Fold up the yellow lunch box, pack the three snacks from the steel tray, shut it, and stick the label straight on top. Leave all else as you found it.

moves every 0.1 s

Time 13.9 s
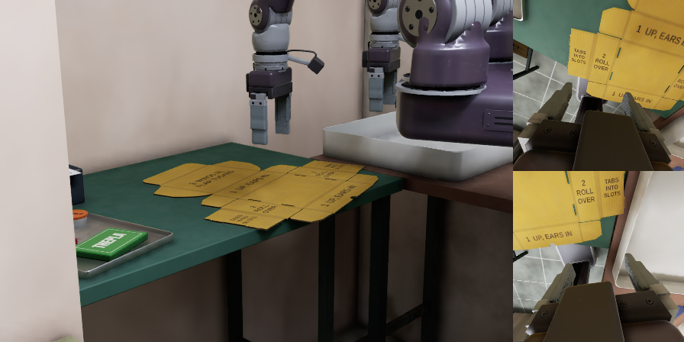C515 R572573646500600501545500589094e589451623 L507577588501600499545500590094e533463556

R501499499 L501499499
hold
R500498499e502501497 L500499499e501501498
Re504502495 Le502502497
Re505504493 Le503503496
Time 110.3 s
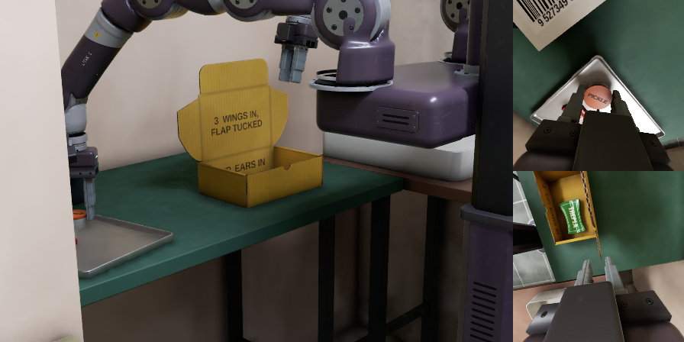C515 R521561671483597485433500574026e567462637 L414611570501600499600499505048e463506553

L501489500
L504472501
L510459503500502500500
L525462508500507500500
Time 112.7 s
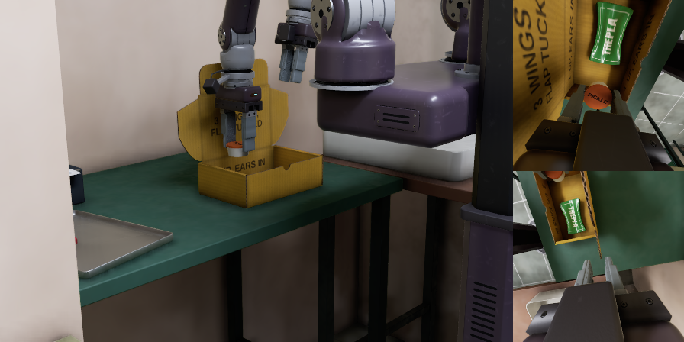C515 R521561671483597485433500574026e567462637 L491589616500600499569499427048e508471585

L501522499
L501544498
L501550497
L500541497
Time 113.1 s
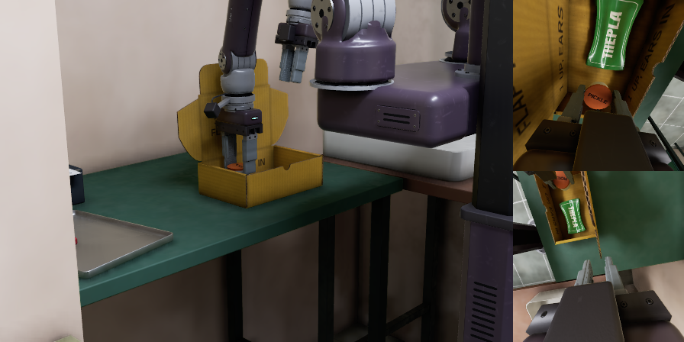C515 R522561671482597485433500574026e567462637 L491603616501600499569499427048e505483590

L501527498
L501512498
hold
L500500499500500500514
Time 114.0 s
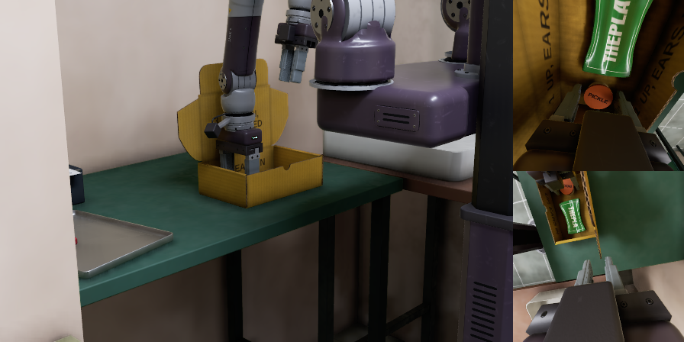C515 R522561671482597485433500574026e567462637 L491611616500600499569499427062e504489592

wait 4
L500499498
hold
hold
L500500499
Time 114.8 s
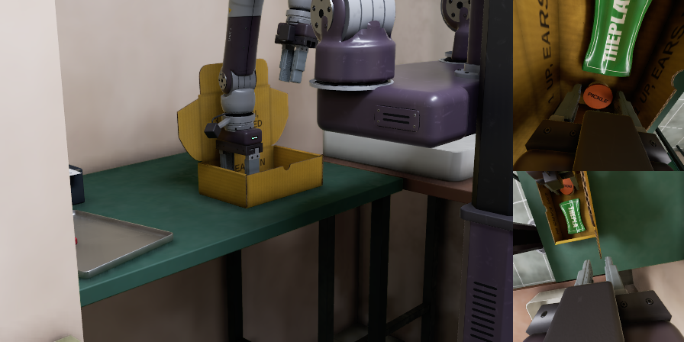C515 R522561671482597485433500574026e567462637 L491611616500600499569499427062e504489592

hold
L500498499500500500497
L500494499
L500487499
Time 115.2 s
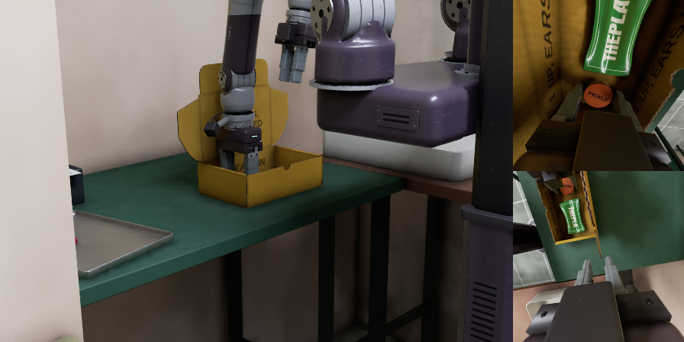C515 R521561671482597485433500574026e567462637 L491610616501600499569499427059e504488591

L501470499
L499454498500499500500
L491455489500492500500
L481465479500483500500
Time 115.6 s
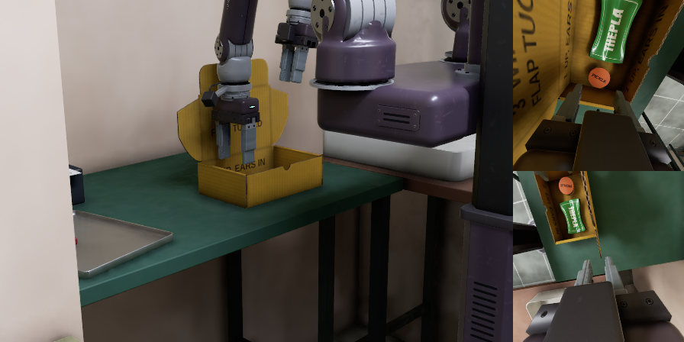C515 R522561671482597485433500574026e567462637 L488593613500600500574500433059e505475585

L472480470499475500500
L466491464499471500496
L464497461499469500500
L464497461500468500500
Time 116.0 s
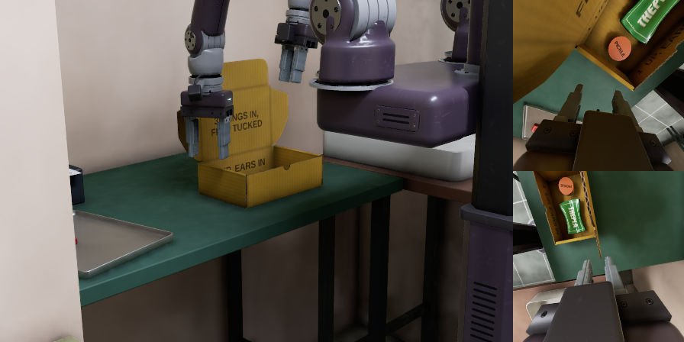C515 R521561671483597485433500574026e567462637 L474589599501600499595499469055e497470576

L463497460500468500500
R501499499 L461498461499470500500
L459500462499473501500
L457502463499475501500
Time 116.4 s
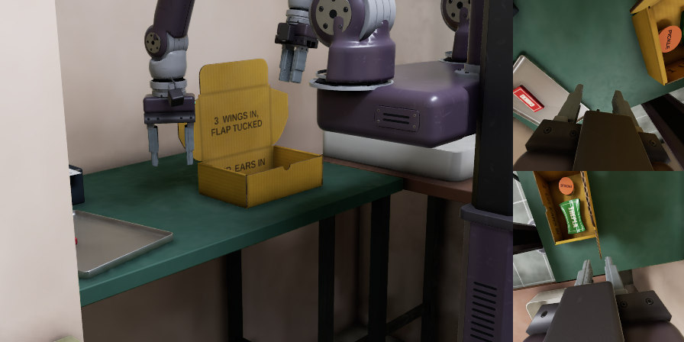C515 R521561671482597485433500574026e567462637 L457589583501600500599499511055e486470565

L455503465499478501500
L455504466499481501500
L454504466500483501500
L454505466500483501500
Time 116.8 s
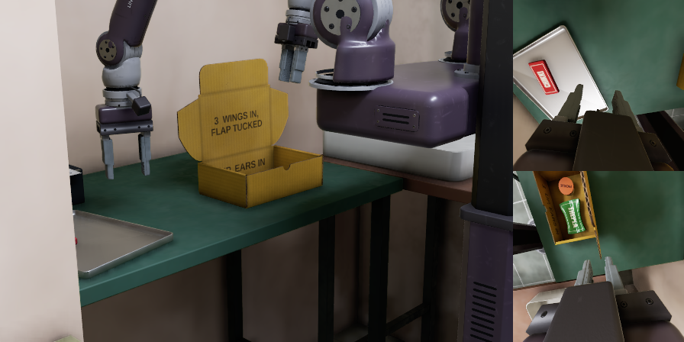C515 R521561671482597485433500574026e567462637 L438591569501600500593499538055e476475555

L454505467499483501500
L455505468499484501500
L454505468499484501500
L457508468500484501500
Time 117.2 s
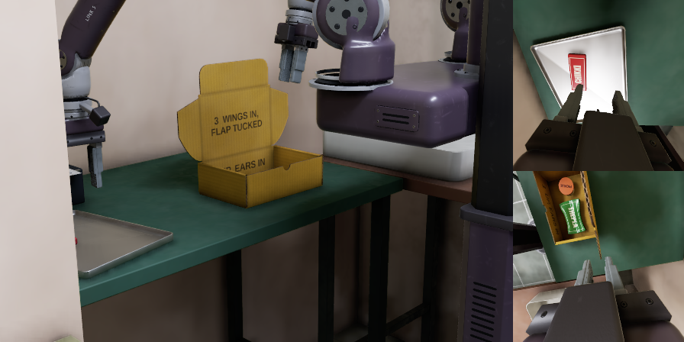C515 R521561671482597485433500574026e567462637 L418593556502600499581499558055e466485546

L466521475500487501500
L478532483500492501500
L490524492499496501500
L497509497
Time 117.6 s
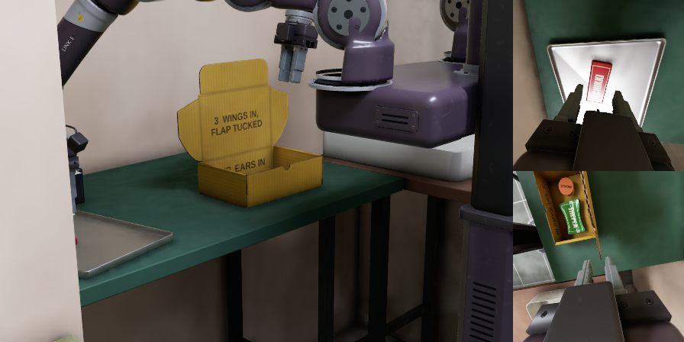C515 R521561671483597485433500574026e567462637 L410603550502600499575499567055e461499541

hold
hold
hold
hold
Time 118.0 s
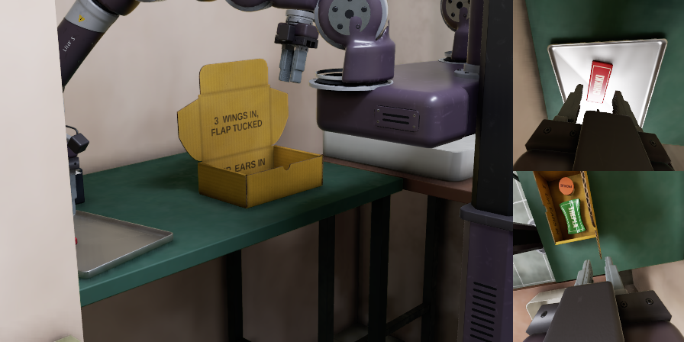C515 R521561671483597485433500574026e567462637 L410603550501600499575500567055e460499541

hold
hold
hold
L502498500
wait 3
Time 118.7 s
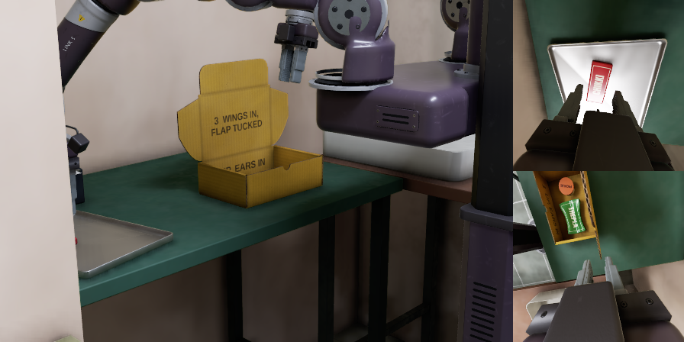C515 R521561671483597485433500574026e567462637 L410603550501600499575500567055e461499541

L501516500
L500531500
L500526500
L501512500
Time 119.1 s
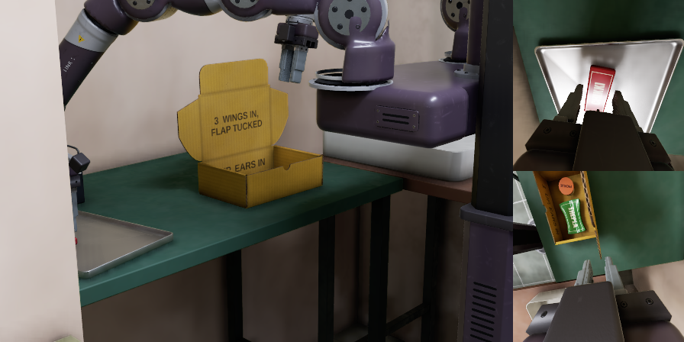C515 R521561671483597485433500574026e567462637 L410612550501600499575500567055e459507541

L502503500
hold
hold
L501499500500500500497
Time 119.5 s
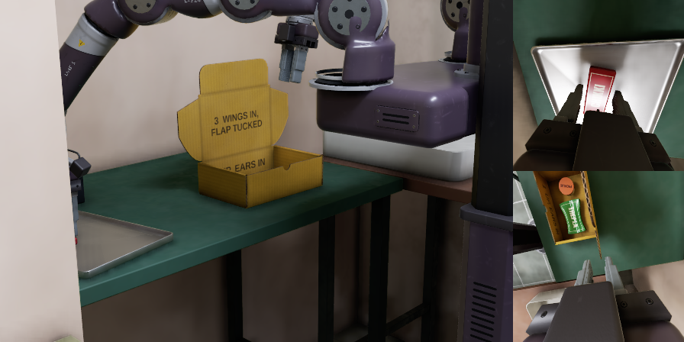C515 R521561671483597485433500574026e567462637 L410614550501600499575500567055e459508541

L501499500500500500496
hold
L501498500500500501497
hold
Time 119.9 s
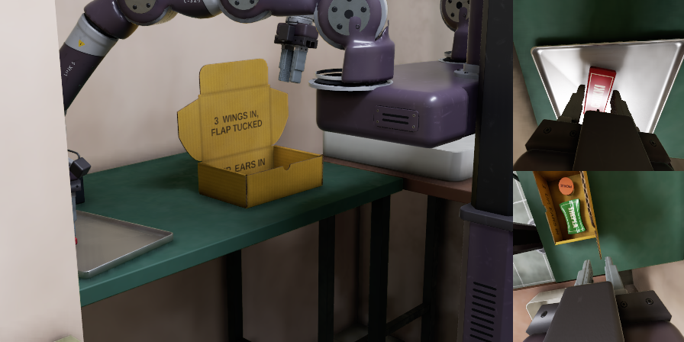C515 R521561671483597485433500574026e567462637 L410614550501600499575500567048e459508541

L501499500500500500497
hold
L501499500500500500497
hold
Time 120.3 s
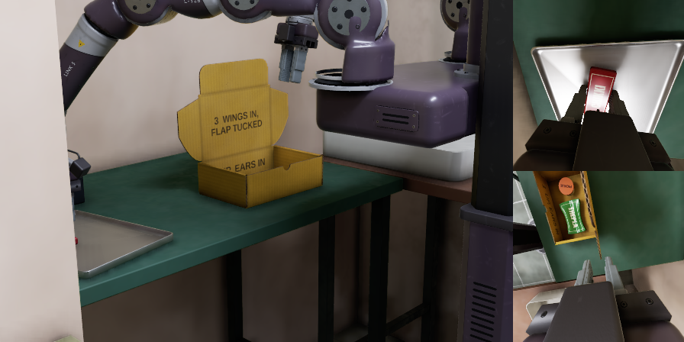C515 R521561671483597485433500574026e567462637 L410614550501600499575500567042e459508542

L501498499500500500497
hold
hold
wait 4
L502495500
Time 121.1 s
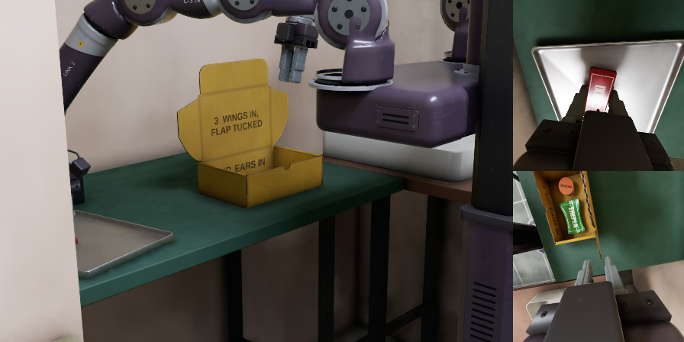C515 R521561671483597485433500574026e567462637 L410614550501600499575500567041e459508541

L502489501
L504472502500501500500
L509458505500503500500
L522461515500507500500
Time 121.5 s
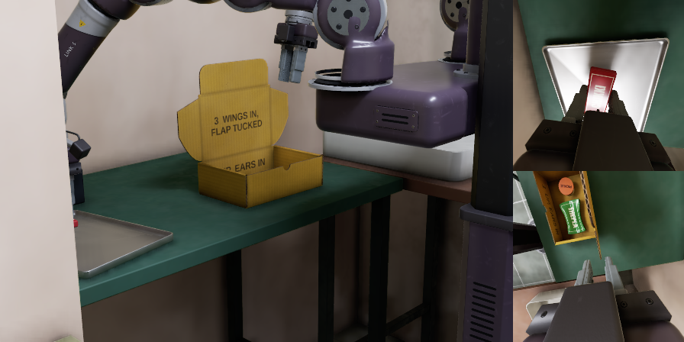C515 R521561671483597485433500574026e567462637 L411603551500600499576500565041e461498542

L536476524500512500500
L543486529500515500500
L546490531500516499500
L546492532500516499500
